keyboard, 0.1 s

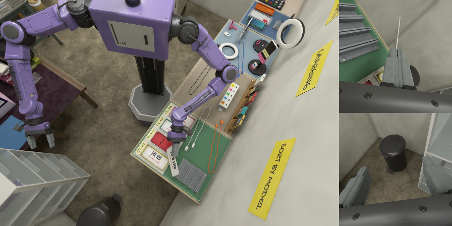R -641 866 100, 8 56 -83, -100 0 -10, 85. L 72 856 55, -7 33 -94, -87 -48 -10, 0. Base. Camera 978, 5 95 32, 100 -5 0

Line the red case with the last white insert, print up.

L> a8 f1 w11 q5 j2
